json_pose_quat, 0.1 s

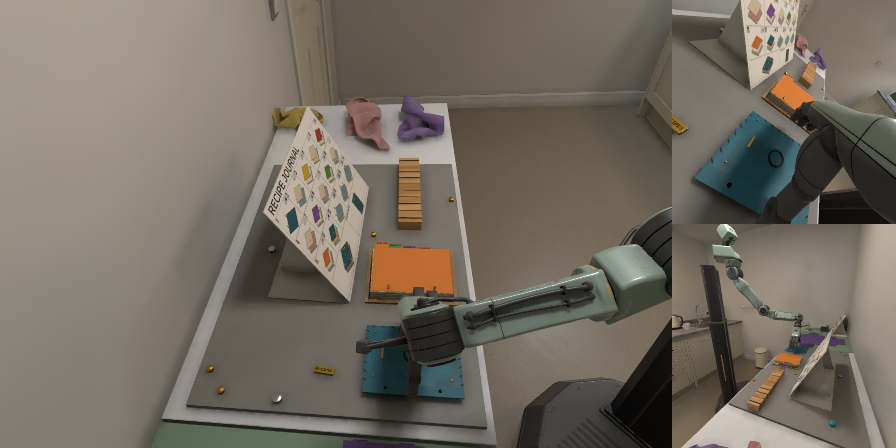R 550 -340 64, 1 0 -100, -63 -77 -1, 115, tips 19 -35 135, 27 147 135, 5 147 136, -16 147 131. Base. Camera 875 8 817, -36 -65 -67, -83 55 -8
{"arm": {"position": [0.550, -0.340, 0.064], "rotation": [0.003, -0.941, 0.337, -0.002], "gripper": 0.115, "thumb": [0.019, -0.035, 0.135], "index": [0.027, 0.147, 0.135], "middle": [0.005, 0.147, 0.136], "ring": [-0.016, 0.147, 0.131]}, "base": [0.000, 0.000, 0.000]}

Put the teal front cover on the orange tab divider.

{"arm": {"position": [0.551, -0.340, 0.046], "rotation": [0.001, -0.941, 0.337, 0.002], "middle": [0.005, 0.148, 0.136]}}
